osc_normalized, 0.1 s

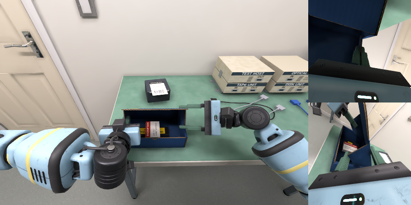R 531 -109 123, 27 93 -25, 70 -1 71, 59. L 529 95 112, 93 2 -37, -3 100 -4, 2. Base. Head -1 42. Camera 207 -1 488, 74 -1 -67, -1 -100 0

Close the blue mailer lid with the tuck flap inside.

[0.000, 0.000, 0.000, 0.000, 0.000, 0.000, 0.03, 0.002, 0.000, -0.002, -0.001, 0.002, 0.004, 0.64, 0.000, 0.000, 0.000, 0.000, 0.000]
